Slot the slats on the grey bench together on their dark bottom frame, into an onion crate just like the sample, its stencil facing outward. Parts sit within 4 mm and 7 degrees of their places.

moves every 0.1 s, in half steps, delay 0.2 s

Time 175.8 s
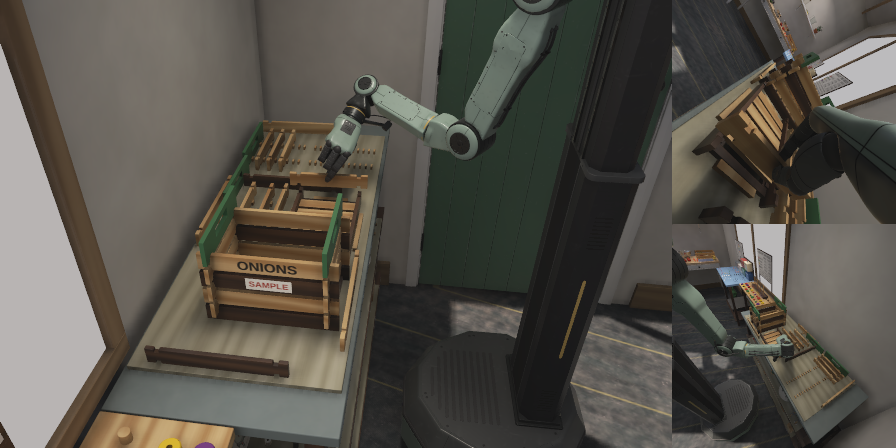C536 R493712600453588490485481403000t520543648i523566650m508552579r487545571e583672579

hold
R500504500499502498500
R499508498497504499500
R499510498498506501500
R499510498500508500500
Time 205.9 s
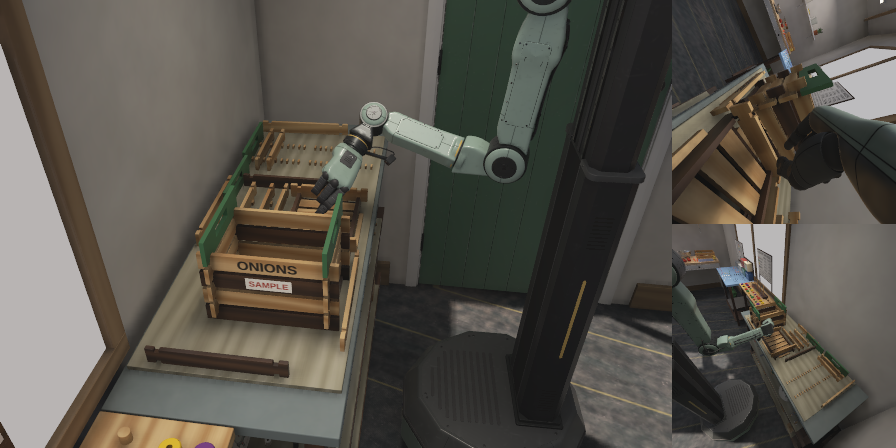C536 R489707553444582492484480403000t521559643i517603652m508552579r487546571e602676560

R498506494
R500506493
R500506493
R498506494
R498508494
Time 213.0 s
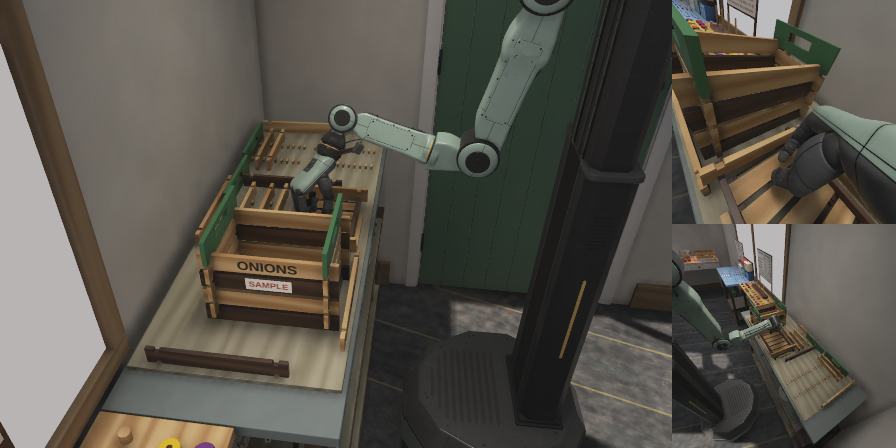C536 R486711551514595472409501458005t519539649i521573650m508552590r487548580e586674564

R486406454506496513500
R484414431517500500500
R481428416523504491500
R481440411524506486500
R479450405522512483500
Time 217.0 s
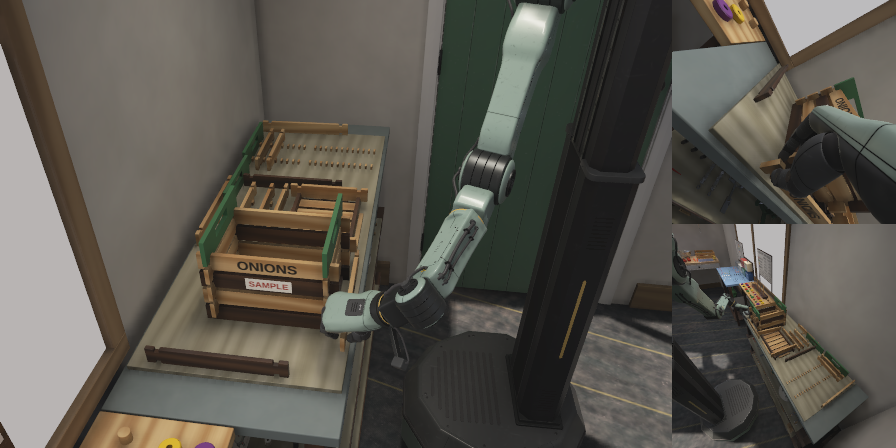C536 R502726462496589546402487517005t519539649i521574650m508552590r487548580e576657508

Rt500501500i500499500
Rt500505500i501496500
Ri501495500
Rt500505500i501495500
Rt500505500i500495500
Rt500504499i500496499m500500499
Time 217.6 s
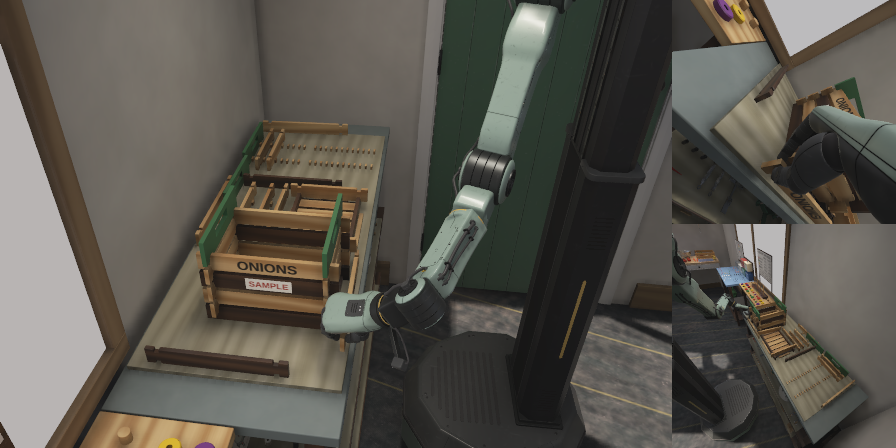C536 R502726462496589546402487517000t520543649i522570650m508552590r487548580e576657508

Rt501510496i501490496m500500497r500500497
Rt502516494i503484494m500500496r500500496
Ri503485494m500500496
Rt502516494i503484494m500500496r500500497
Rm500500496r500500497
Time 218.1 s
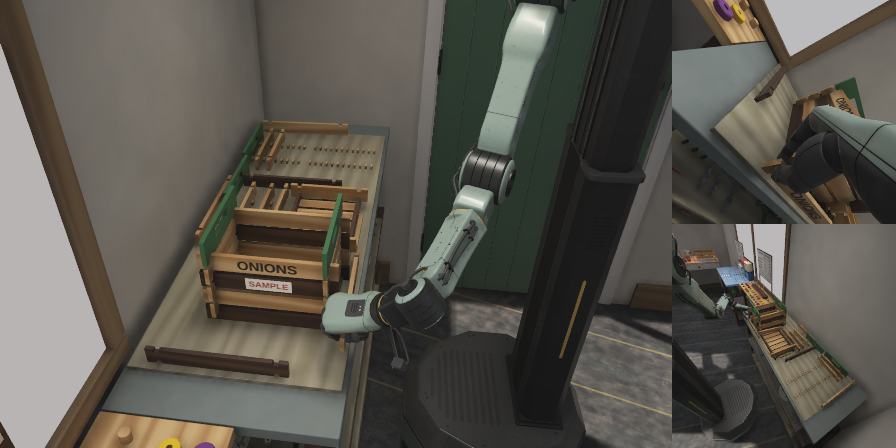C536 R502726462496589546402487517000t520544648i522568650m508553586r487548576e576657508

Rm500500496r500500497
Rm500500496r500501497
Rm500500497r500497499
Rr500497499
hold
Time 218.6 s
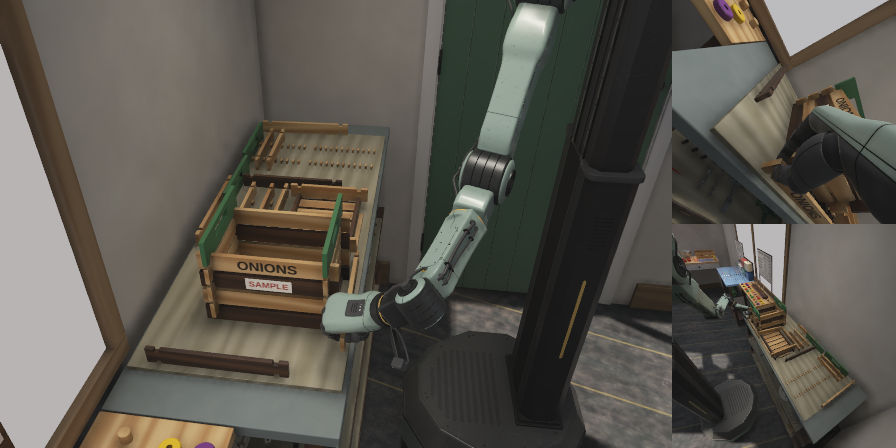C536 R502726462496589546402487517000t520545648i522568650m508553579r487548572e576657508

Rr500499499
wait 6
R501498497
R500498493
R500498486
R499498481
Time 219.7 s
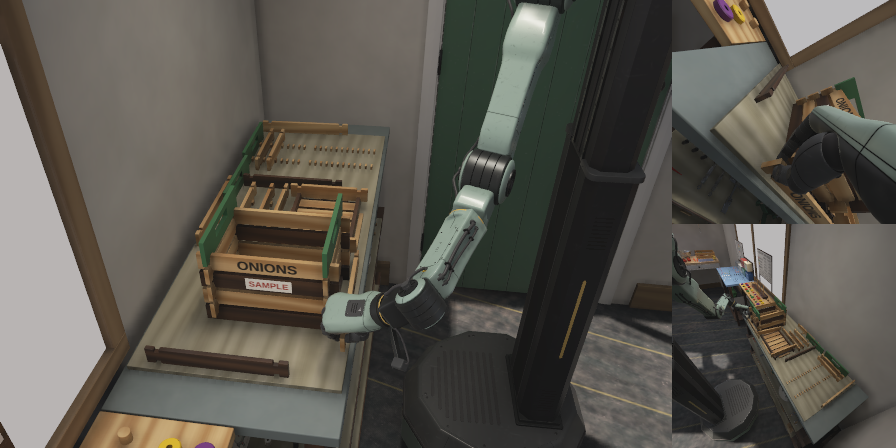C536 R502726462496589546402487517000t520545648i522568650m508553579r487545571e576657507

R499500481
R500500483
R500500486
R500500490
hold
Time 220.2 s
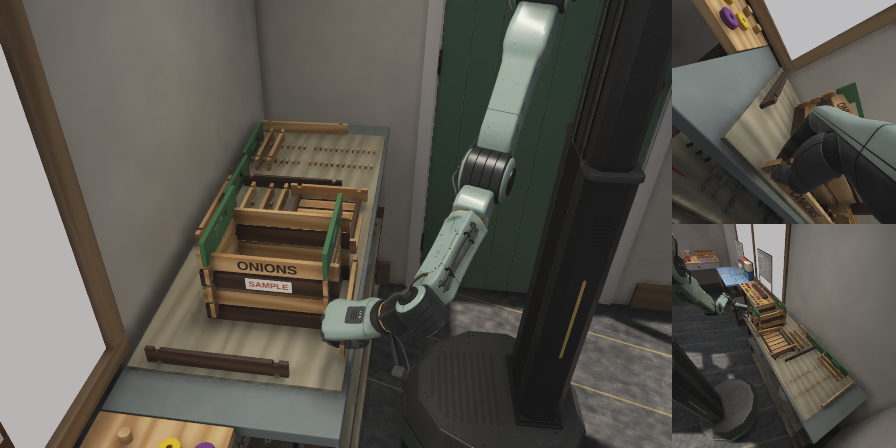C536 R502726457496589546402486517000t520545648i522568650m508553579r487545571e574653502

hold
R500500500
hold
Rt502512496i502488496
Rt501504499i501496499
R500502500t500499500i500501500
R500500500
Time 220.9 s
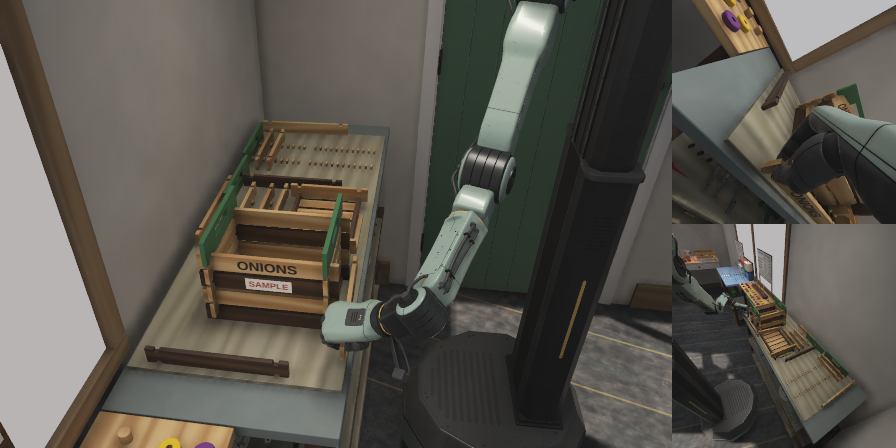C536 R502726456496589546402487517000t520544648i523568650m508553579r487545571e574652501

Rt500499500
R500498500i500501500
R500496500t500498500i499503500
Rt500497500i499504500
Ri499502500
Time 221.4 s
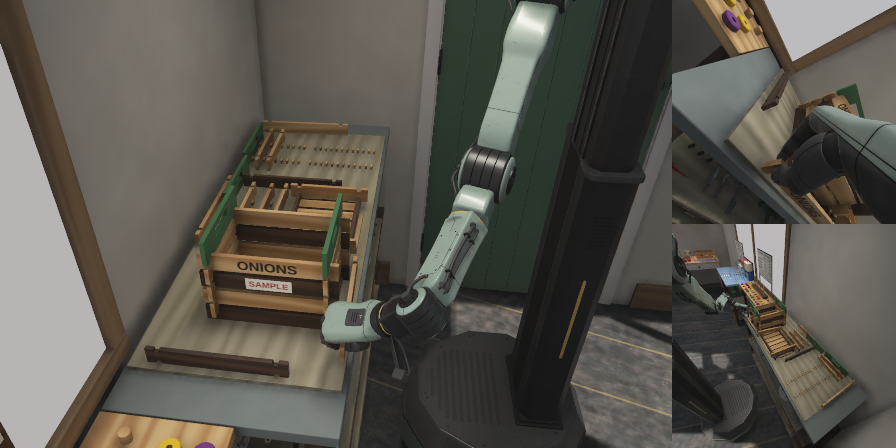C536 R502726456496589546402487517000t520542648i522570650m508553579r487545571e574652501

Ri499502500m500500503r500501504
Rt500499500r500501505
Rt500499500m500500508r500502505
R500490500r500502505
R501480502m500500506
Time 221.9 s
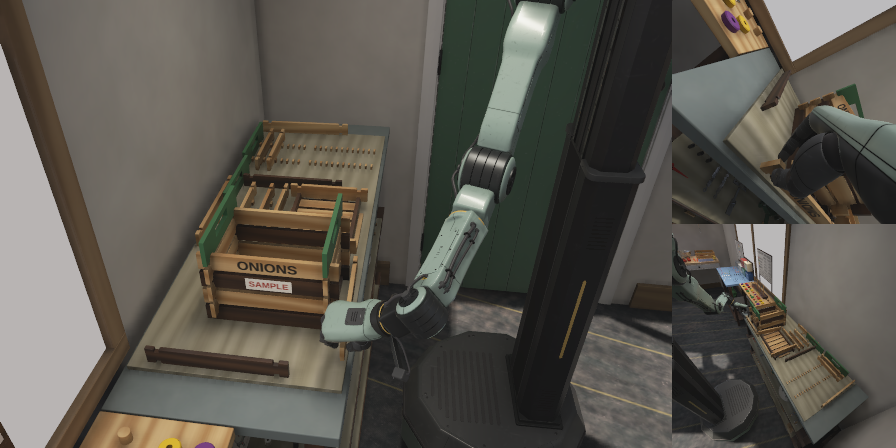C536 R502726456496589546402487517005t519539648i521574650m508552582r487546575e574652501

R501472502
R496466501500498500500
R480454499501494502500
R462442502503488505500m500500501
R447426505505482507500
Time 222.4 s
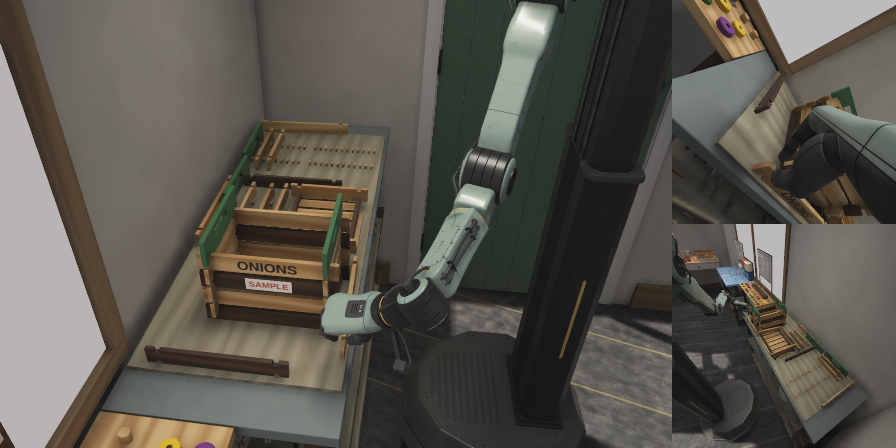C536 R501719456495589545402486516005t519539648i521574650m508552589r487548579e575654504

R441412509506480508500
R439406517504480509500
R438406530502480506500
R441412548499484496500
R444420563497492485500
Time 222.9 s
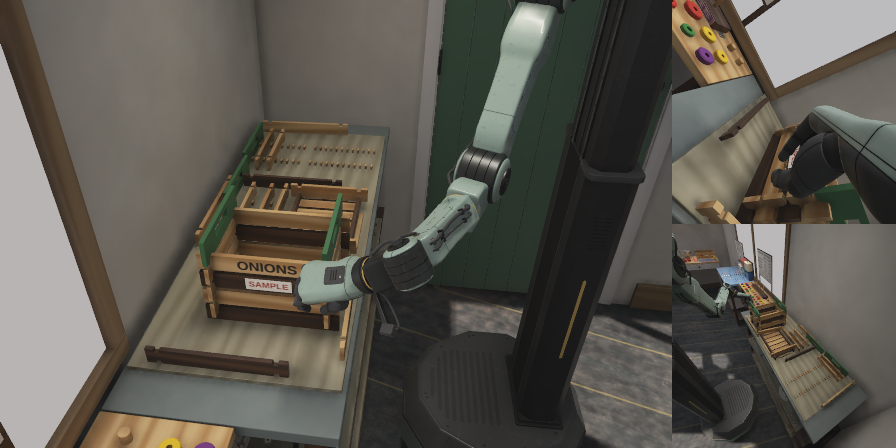C536 R486696459481587546402480498005t519539648i521574650m508552590r487548579e572657510

R450432583493500476500
R457444597489504466500
R470458608488496465500
R481470615486486469500
R493484621484474477500
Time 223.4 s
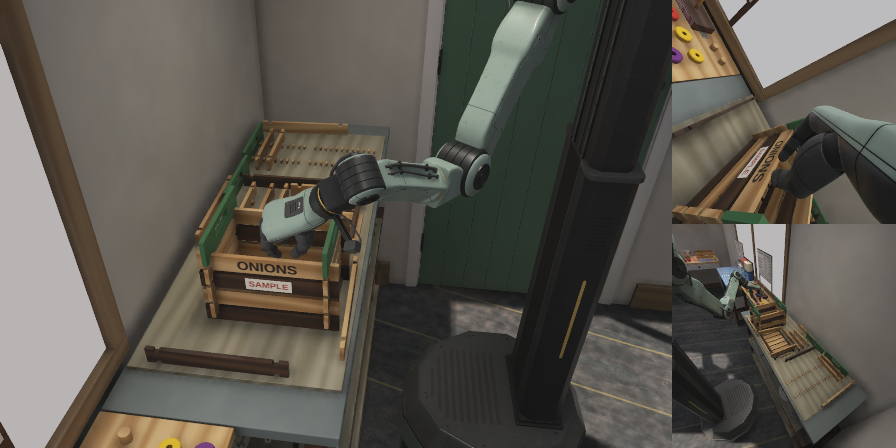C536 R473677480498592539400501494006t519539648i521574650m508552590r487548579e560656519

R500492621484464487500
R506500615482460491500
R509504608482462491500
R510514603482464491500
R512524596479464490500
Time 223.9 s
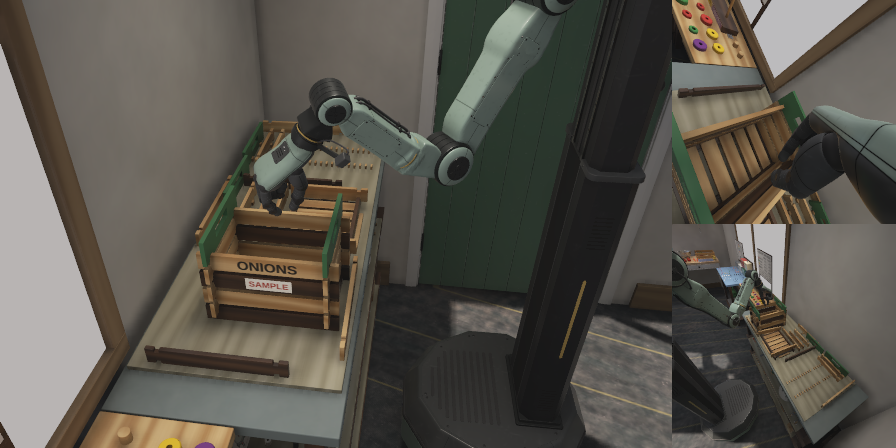C536 R472674511504597525408513463006t519539648i521574650m508552590r487548579e560664542

R518536590478464489500
R526552584478462489500
R533564570476458490500
R538572549476458490500
R542574527478460489500
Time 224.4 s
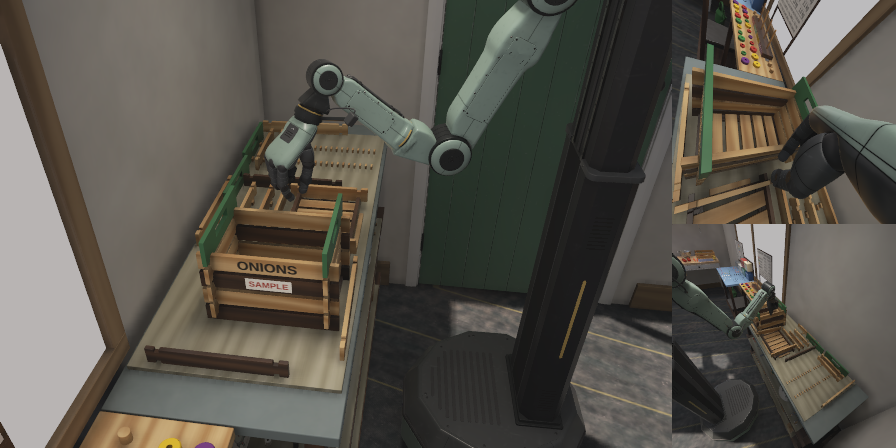C536 R478684536507600507429510430006t519539648i521574650m508552590r487548579e566668559

R547574504478462489500
R546568490479466490500
R544558480482470491500
R536546478485476493500
R525534483491484494500
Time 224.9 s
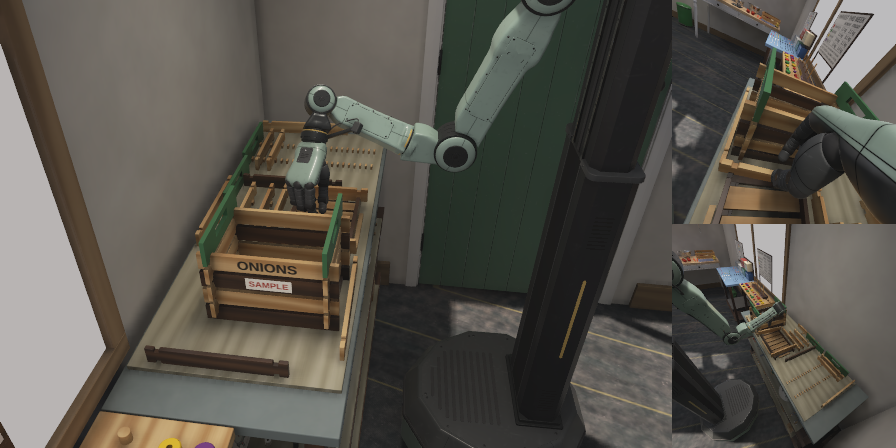C536 R490704538517598489460497408006t519539648i521574650m508552590r487548579e571670563

R517520489495490496500
hold
hold
R500500500500500500500
hold
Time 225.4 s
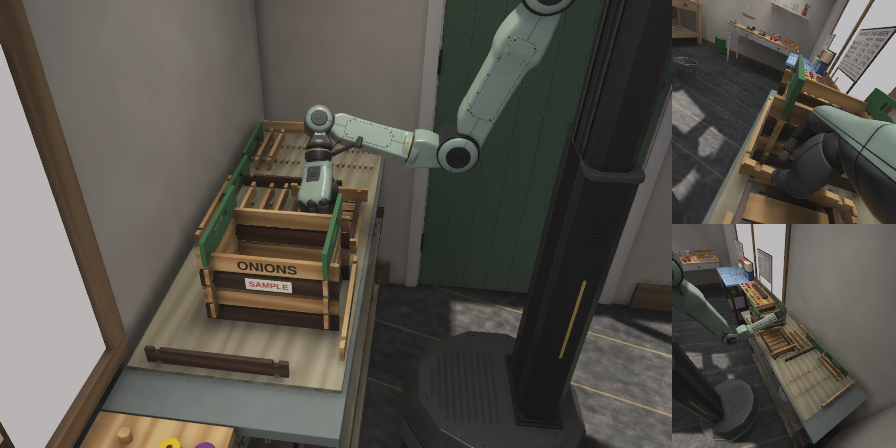C536 R496710535522597485470492405006t519539648i521574650m508552590r487548579e572670563

R500504500
R500514500
R503524501
R503526501
R502524499
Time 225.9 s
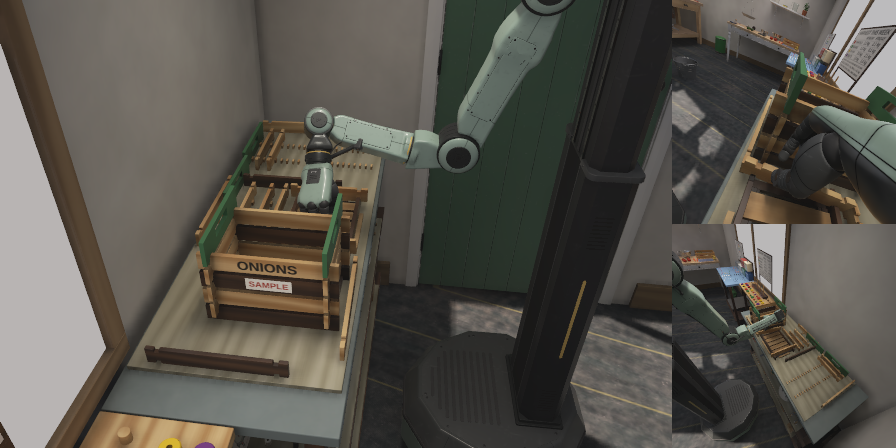C536 R496713535522596485471492405006t519539648i521574650m508552590r487548579e572670563

R502518499
R502512499
hold
hold
hold
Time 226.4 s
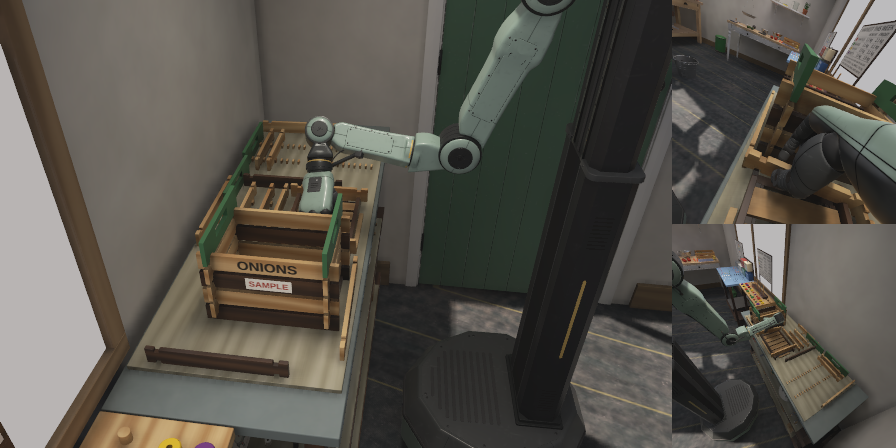C536 R496717534522596485471492405006t519539648i521574650m508552590r487548579e573671563

Rt500502500i500496500
Rt500504500i501495500
Ri501494500
Rt500504500i501494500
Rt500504500i501494500
Rt501504499i501495498m500500499
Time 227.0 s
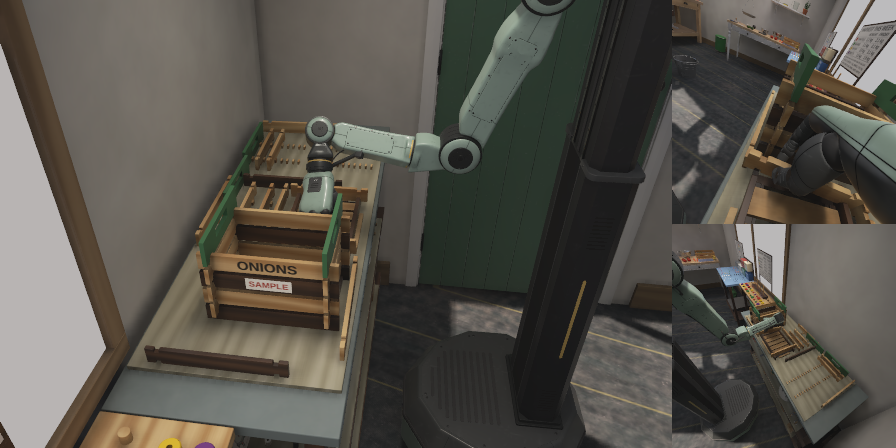C536 R496717534522597485471492405000t519542649i522568651m508552590r487548579e573671563

Rt501510496i501489495m500500496r500501497
Rt502516494i503484493r500500496
Ri503485494m500500496
Rm500500496r500500497
Ri502485494m500500496r500500497
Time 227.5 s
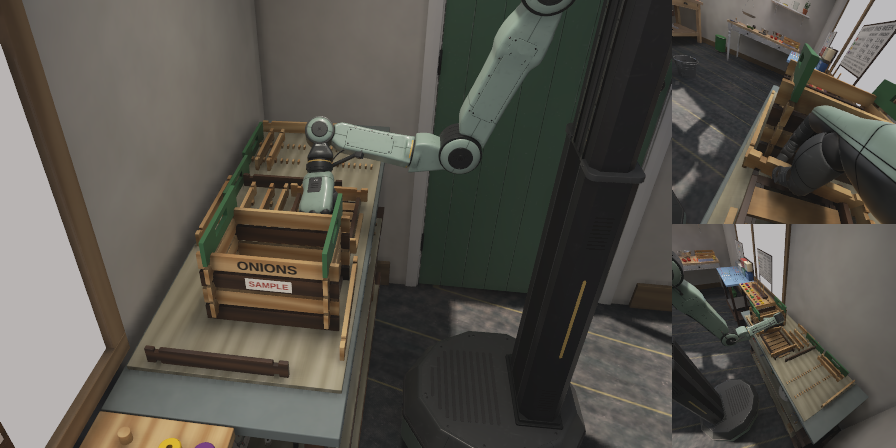C536 R496717535522597485470492405000t520543648i523566650m508552586r487548576e573671563

Rm500500496r500500497
R500500500m500500496r500501497
Rr500497499
Rr500497499
hold
